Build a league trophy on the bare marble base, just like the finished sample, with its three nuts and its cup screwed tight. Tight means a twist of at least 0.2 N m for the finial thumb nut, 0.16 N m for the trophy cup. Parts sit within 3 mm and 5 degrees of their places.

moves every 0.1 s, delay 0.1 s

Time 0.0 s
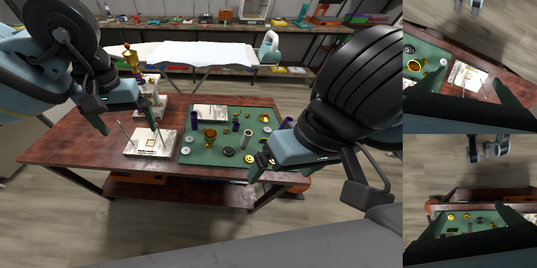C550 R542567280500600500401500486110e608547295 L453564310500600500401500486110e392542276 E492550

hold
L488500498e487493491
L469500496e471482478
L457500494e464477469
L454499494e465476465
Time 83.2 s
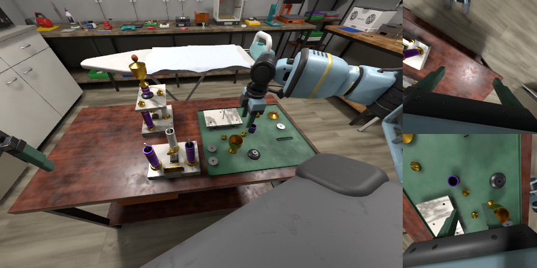C550 R553597355500600500508500400053e617539309 L403566278500600500410500456110e370531211 E474549

R553504515e521498481
R553504515e519499482
R553504514
R553503514
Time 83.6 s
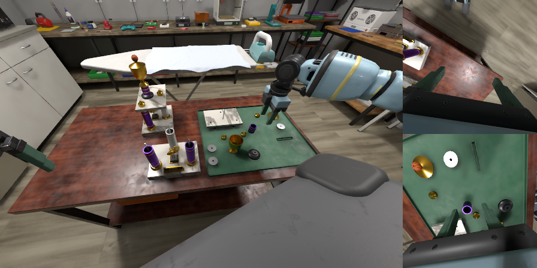C550 R576599362500600500508500400053e625538301 L403566278500600500410500456110e370530211 E474549

R552508514
R548516513
R536523510
R519529505
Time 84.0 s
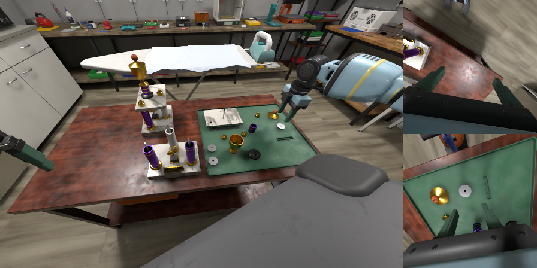C550 R598604367500600500508500400053e628540298 L403566278500600500410500456110e370530211 E474549

R506525501
R500512500
hold
hold
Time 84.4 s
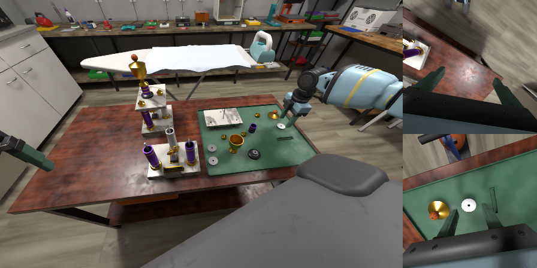C550 R601612368500600500508500400053e628541298 L403566278500600500410500456110e370530211 E474549

R500500500
R500505501
R499513501
R499518502
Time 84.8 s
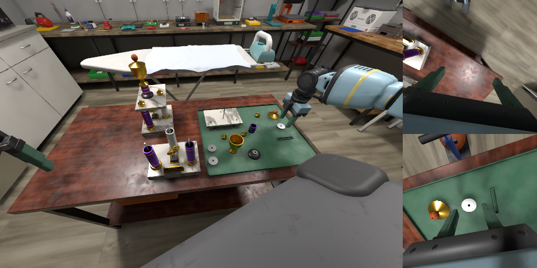C550 R600613368500600500508500400053e627541299 L403566278500600500410500456110e370530211 E474549

R499519501
R500515500
hold
hold
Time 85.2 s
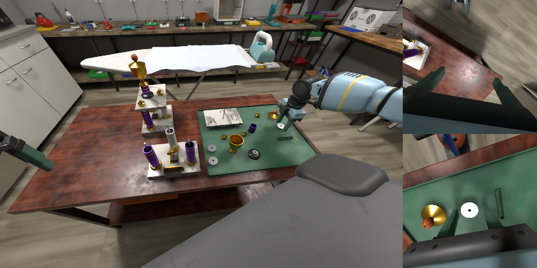C550 R600620369500600500508500400053e626543300 L403566278500600500410500456110e370530211 E474549

hold
R500500501500501500481
hold
hold
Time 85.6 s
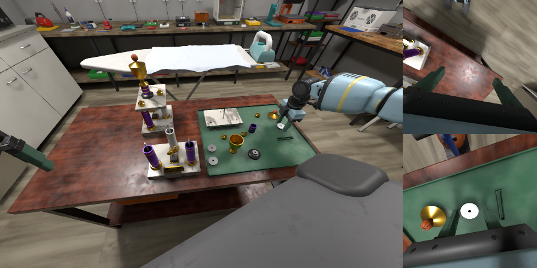C550 R600620369500600500507500400039e626543300 L403566278500600500410500456110e370530211 E474549

hold
R498493499
R495480498500500500496
R484474494
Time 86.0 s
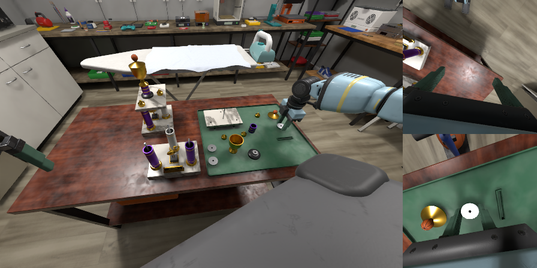C550 R600618369500600500507500400038e627542299 L403566278500600500410500456110e370530211 E474549

R467477487
R455481482e499493502
R451483481
R451483482
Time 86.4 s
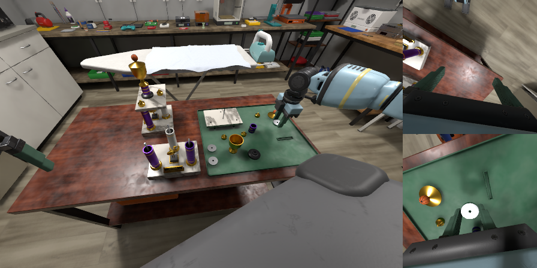C550 R585608363500600500507500400038e626540300 L403566278500600500410500456110e370530211 E474549

R451483481
R451482482
R451483482
R451483481e482493517
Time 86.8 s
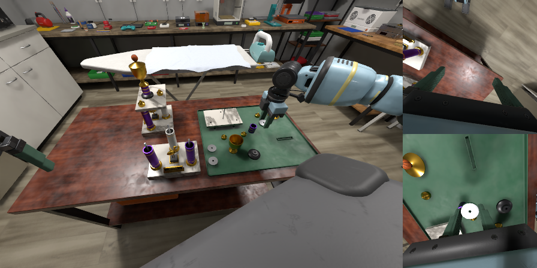C550 R563601355501600500507500400038e620539306 L403566278500600500410500456110e370530211 E474549

R452482481
R451482481
R451483481
R451483482e470493520
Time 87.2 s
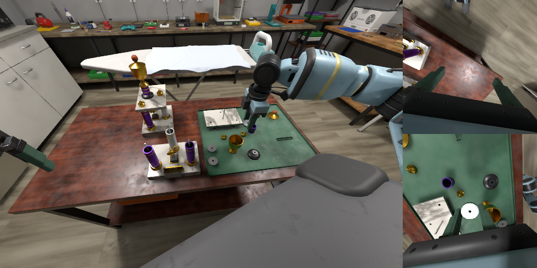C550 R542593346501600500507500400038e609537315 L403566278500600500410500456110e370531211 E474549

R452482482e467488519
R452482481
R451482481
R451483481
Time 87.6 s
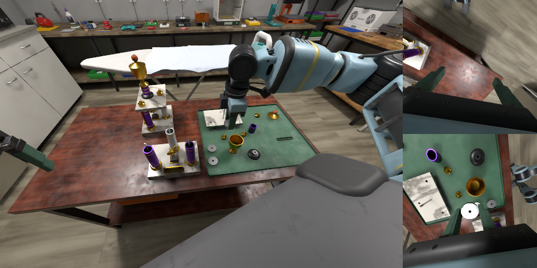C550 R521586338501600500507500400038e593532323 L403566278500600500410500456110e370531211 E474549

R451483482
R451483481e455487510
R452482481501500501500e455485506
R452482481e454486503
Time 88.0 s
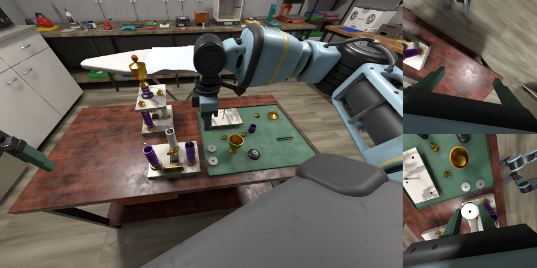C550 R499578329501600500507500400038e573527327 L403566278500600500410500456110e370531211 E474549

R452482481
R452483481
R451482481
R452483481
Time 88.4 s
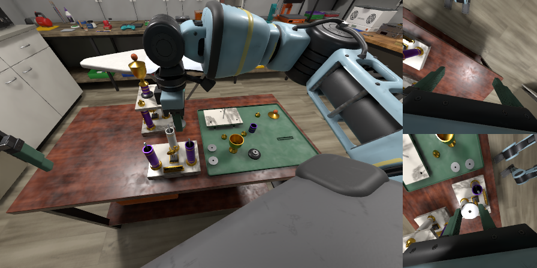C550 R478569321500600501507500400038e551521326 L404565277500600500410500456110e370530211 E474549

R452483481e451486486
R459490484
R470504488
R483511494
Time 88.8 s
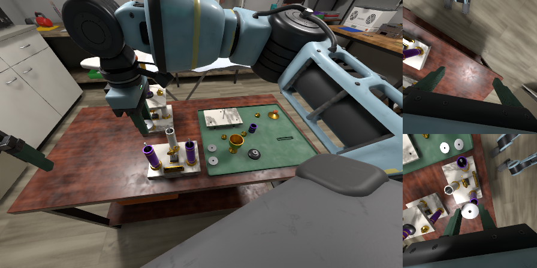C549 R459564314501600501507501400038e534519321 L403566278500600500410500456110e370530212 E474549

hold
hold
hold
hold
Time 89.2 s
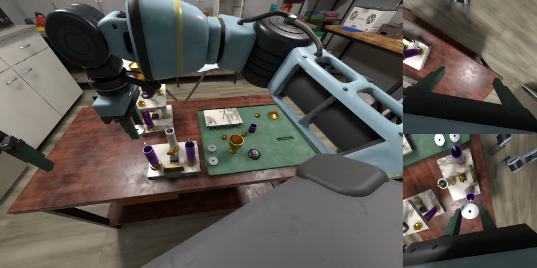C550 R456567313500600501507501400038e532520320 L403566278500600500410500456110e370530211 E474549

R501513499499500500500
R502525498
R502527499499500499500
R500524500
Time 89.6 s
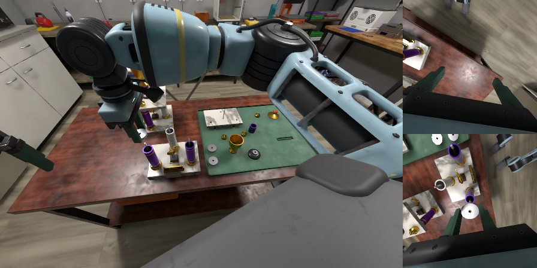C550 R457574312500600500507500400038e533524321 L403566278500600500410500456110e370530211 E474549

R500524500e502511502
R500525500e502510502
R500523500e500510501
R500518500e500510501
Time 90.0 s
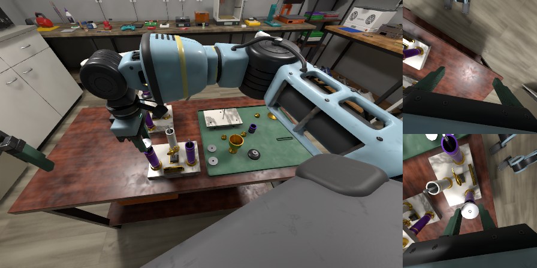C550 R457584312501600499507499400038e533529322 L403566277500600500410500456110e370530211 E474549

R500509500e502505501
Re500502500
hold
hold
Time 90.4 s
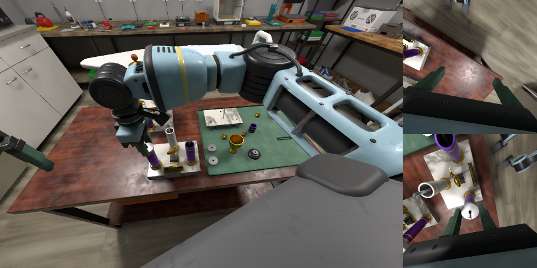C550 R457589312501600499507499400038e533532322 L403566278500600500410500456110e370531211 E474549

hold
hold
R500501500500500500515
hold
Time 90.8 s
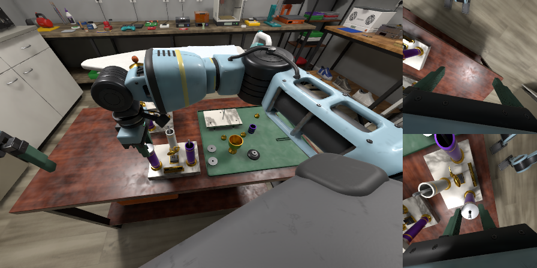C550 R457589312501600499507499400042e532532322 L403567278500600500410500456110e370531211 E474549

hold
R500499500
R501491500
R502478501
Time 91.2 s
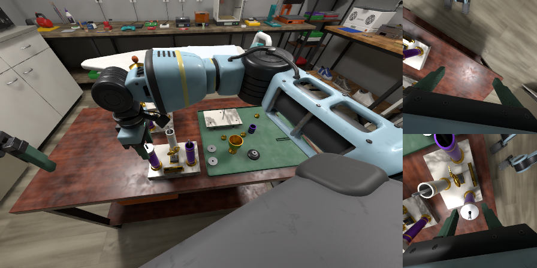C550 R457588312501600499507499400053e533531322 L403567278500600500410500456110e370531211 E474549

R511472505
R528475512
R542483518e541490511
R548492520e549494511
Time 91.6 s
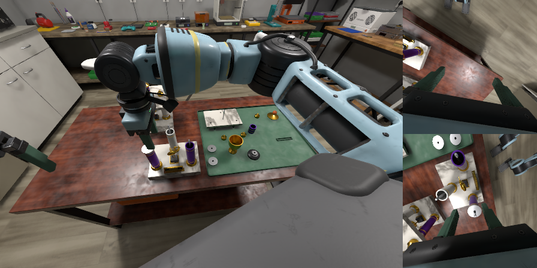C550 R468578317500600500507500400053e544526325 L403567278500600500410500456110e370531211 E474549

R550497521e551500508
R550498521500500500500e551502505
R550498521e551501501
R550499521
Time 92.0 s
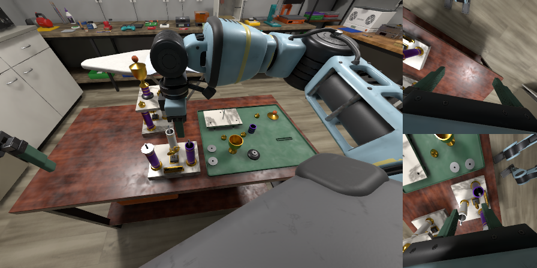C550 R490577326500600500507500400053e567526328 L403567278500600500410500456110e370531211 E474549

R548506521
R545517519
R535531515500499500500
R520545508e520518496
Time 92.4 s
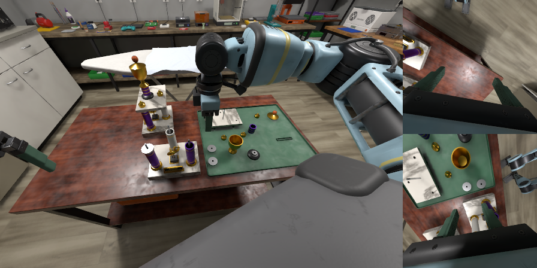C550 R509584334499600500508500400053e585532326 L403567278500600500410500456110e370531211 E474549

R508552503
R502554501
R500550501
R500540500501500500500
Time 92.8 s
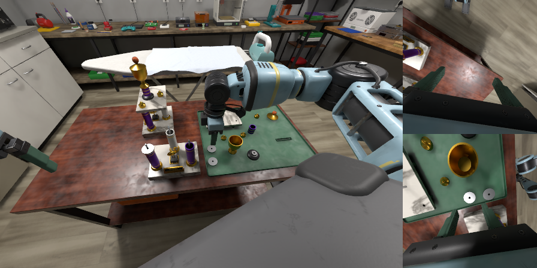C550 R511607335500600499508499400053e586543325 L403568278500600500410500456110e370531211 E474549

R500526500
R500512500e498502501
hold
hold
